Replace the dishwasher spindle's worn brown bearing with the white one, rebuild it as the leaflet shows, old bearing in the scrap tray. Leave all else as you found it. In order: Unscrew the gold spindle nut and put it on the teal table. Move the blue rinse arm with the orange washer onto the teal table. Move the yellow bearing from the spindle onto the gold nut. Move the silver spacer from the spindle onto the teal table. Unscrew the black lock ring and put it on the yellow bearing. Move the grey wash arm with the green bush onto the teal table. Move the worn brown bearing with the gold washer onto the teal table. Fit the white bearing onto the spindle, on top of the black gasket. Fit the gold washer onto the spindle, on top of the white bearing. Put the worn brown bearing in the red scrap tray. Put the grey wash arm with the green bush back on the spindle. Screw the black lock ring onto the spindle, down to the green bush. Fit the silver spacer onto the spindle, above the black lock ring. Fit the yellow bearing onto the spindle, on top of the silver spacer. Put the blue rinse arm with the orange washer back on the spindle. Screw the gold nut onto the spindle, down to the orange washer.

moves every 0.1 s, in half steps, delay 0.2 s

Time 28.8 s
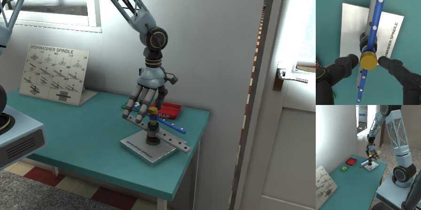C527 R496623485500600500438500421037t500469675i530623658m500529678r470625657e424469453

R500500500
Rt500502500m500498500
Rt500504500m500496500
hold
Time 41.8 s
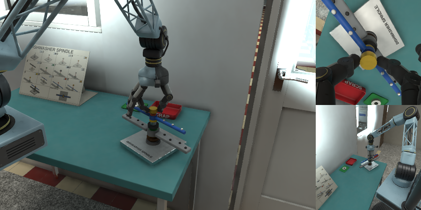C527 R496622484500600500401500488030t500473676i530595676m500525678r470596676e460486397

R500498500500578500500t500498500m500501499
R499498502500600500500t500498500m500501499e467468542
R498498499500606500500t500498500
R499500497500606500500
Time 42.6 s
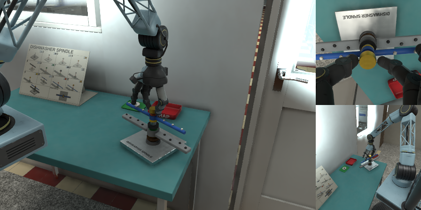C527 R496622484500600500446500584035t500469675i530595676m500527677r470596676e450477410

R497500501500604500500i500518488m500501501r500516489
R500500500500604500500i500511492r500513490e475488537
R501500498500604500500i500508494
R501498498500604500500t500499501i500505496r500505496
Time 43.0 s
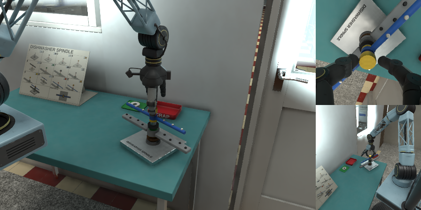C527 R496622484500600500518500598036t500469675i530618663m500529678r470617663e444472419

R499498502500602500500
R498500499500600500500r500502499
R500500500500600500500e483494530
R500500500500600500500
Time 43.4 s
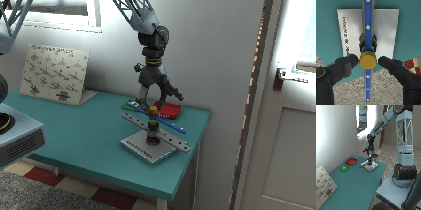C527 R496621484500600500574500567037t500468676i530624658m500529678r470624658e439470426

R500500500500600500500
R500500500500598500500r500502498
R500498500500600500500
R500498500500600500500
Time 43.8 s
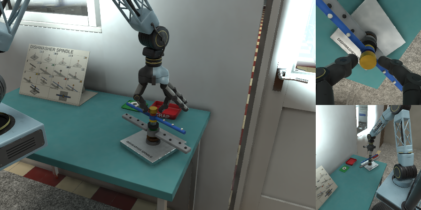C527 R496622484500600501600500493038t500468676i530624657m500529678r470623659e435469432

R498500499498600499500e484498528
R497500501498600499500
R500500500500600500500
R499500502500598500500
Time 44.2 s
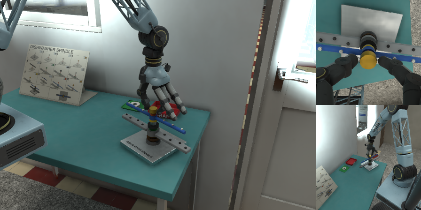C527 R496621484500600500571500430038t500468676i530624657m500529678r470623659e431468439

R500500500500598500500
R500500500500600500500
R500500500500600500500e485502526
R500500500498600499500
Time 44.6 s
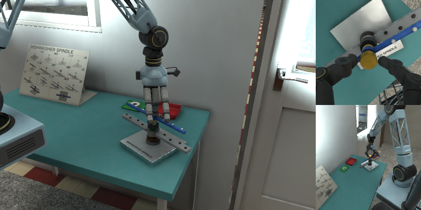C527 R496621484500600500508500400038t500468676i530624657m500529678r470623659e428468445

R500500500498598499500
R500500500500568500500
R500500500500530500500
hold
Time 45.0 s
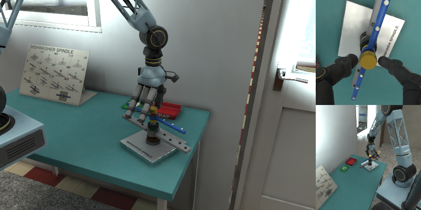C527 R496621484500600500442500418038t500468676i530624657m500529678r470623659e424468451

hold
hold
Rt500504500m500497500r500502498
R500500500500498500500t500506500m500495500
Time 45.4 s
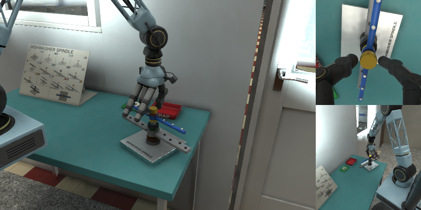C527 R496621484500600500438500422038t500468676i530624657m500529678r470623659e423468452

Rm500495500
Rt500506500m500499500
Rt500503499m500495499
R500500500500492500500t500507497i500497502m500488496r500499500
R500500500500458500500t500511496i500493506m500480493r500496504
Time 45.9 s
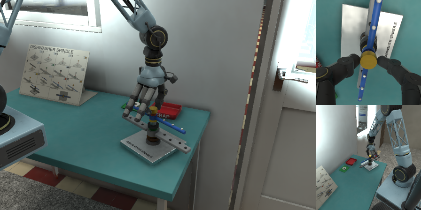C527 R496621484500600500438500421031t500473677i530624657m500527679r470622659e423468452

R500500500500422500500t500513495i500493506m500480492r500493506
R500498500500402500500i500492506m500480493r500493505e519496465
R500498500500398500500i500492506r500493505
R501498498500398500500i500492506r500493505
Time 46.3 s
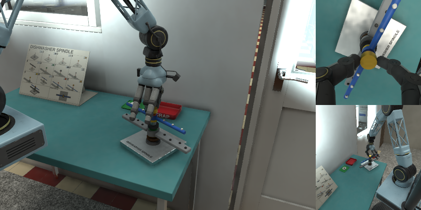C527 R496622484500600500470500405028t500474676i530618663m500525678r470616664e425468450

R500498500500398500500i500492505r500493505
R500498500502398501500i500492505r500494504
R500498500502398501500r500497502
R500498500500398500500i500493504r500500499
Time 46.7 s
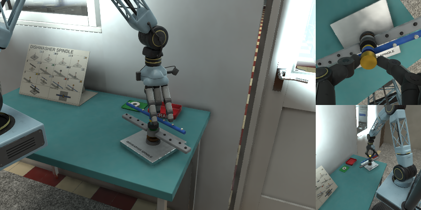C527 R496622484501600500541499409028t500474676i530608670m500525678r470608670e428468444

R500498500500398500500r500500499e521504466
R500498500500398500500i500495503r500499501
R500498500501398503500i500497502r500494503
R500498500499398502500
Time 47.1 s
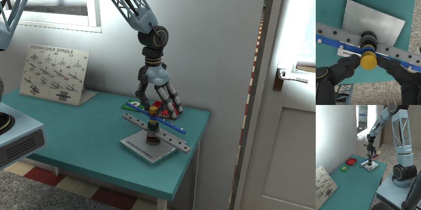C527 R496621484500600500591500459028t500474676i530601674m500525678r470605671e432468438

R500498500500398500500i500499500r500499500
R500498500502398501500i500501499r500498501e522506464
R500498500502398501500i500501499r500496502
R500500500500398500500i500498500r500496502
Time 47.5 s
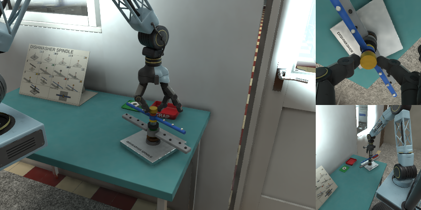C527 R496621484500600500595500530028t500473676i530598675m500525678r470601674e436469431

R500498500500398500500e525512463
R500498500499398502500i500496501r500498501
R500498500499398502500
R499500502500398500500
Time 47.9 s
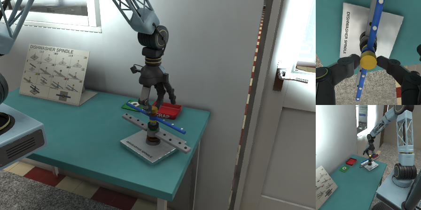C527 R496621484500600500551500586028t500473676i530597675m500524678r470598675e440470424

R500500500500398500500e529516458
R500498500500396500500
R500500500500394500500
R499500502500396500500
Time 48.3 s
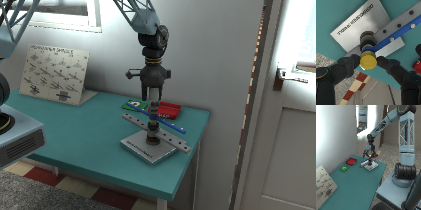C527 R496621484500600500481500598028t500473676i530595676m500524678r470596676e446473416

R499500502499398502500e533528453
R500494500499428502500
R500490500500466500500
hold
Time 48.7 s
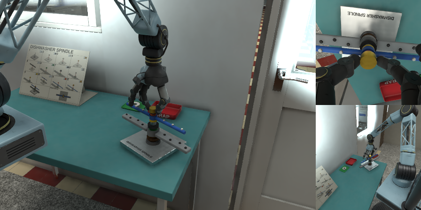C527 R496621484500600499420500561028t500473675i530595676m500524678r470596676e452478408

R499496502
hold
R500498500
hold
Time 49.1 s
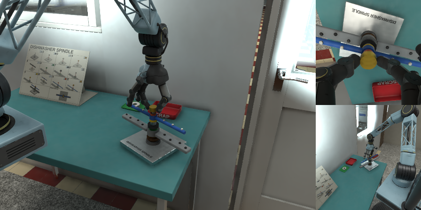C527 R496620484500600499416500555028t500473675i530595676m500524678r470596676e452479405

hold
R500494500
R500490500
R500486500
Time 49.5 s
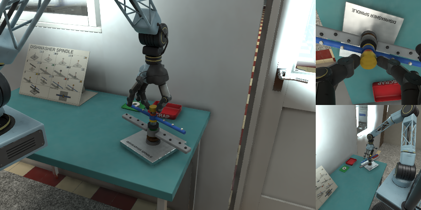C527 R496620484500600499416500555028t500473675i530595676m500524678r470596676e452479405

R500486500
R500488500
hold
hold
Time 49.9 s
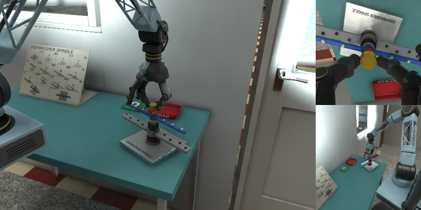C527 R496617484500600500416500555028t500473675i530595676m500524678r470596676e451478405

hold
R506494507500502500500
R515492515500506500500
R529494528500514500500
R539502536500524500500
